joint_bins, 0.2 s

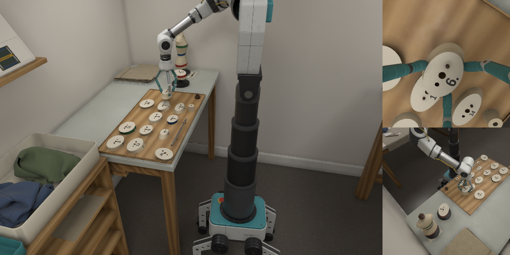R joints 69 70 -102 87 -98 58 29, 444 -423 874, 1 0 -100, -99 14 -1, 57, tips 0 -38 198, 29 18 199, -27 18 198. Torso joints 532. Base. Camera 60 1122 1652, 13 -83 -55, -99 -14 -3

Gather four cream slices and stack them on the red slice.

132 114 124 135 120 131 152 61 128 128 128 128 128 128 128 128 128 129 128 128 128
